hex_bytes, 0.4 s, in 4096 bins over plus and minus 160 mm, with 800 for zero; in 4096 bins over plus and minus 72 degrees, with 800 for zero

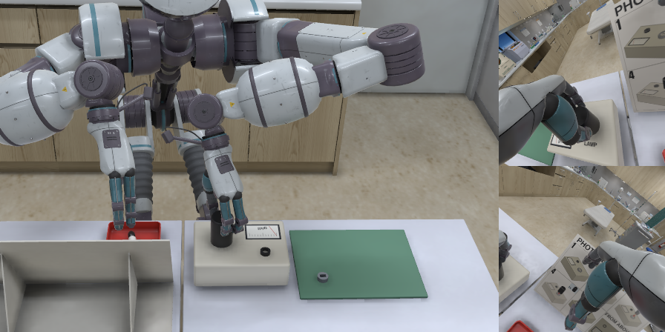R -223 949 1198, 0 100 0, 25 0 -97, 119, tips 21 -14 152, 30 130 154, 6 130 155. L -15 1064 1280, 0 100 0, -51 0 86, 44, tips 22 -26 153, 30 -90 154, 5 -90 154. Camera 1935, 3 58 82, 100 -5 0

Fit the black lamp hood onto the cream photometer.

7FC7FF8008008008000008008008008008008008008008007F78217FF804805C89C087F3806802800800800800800800
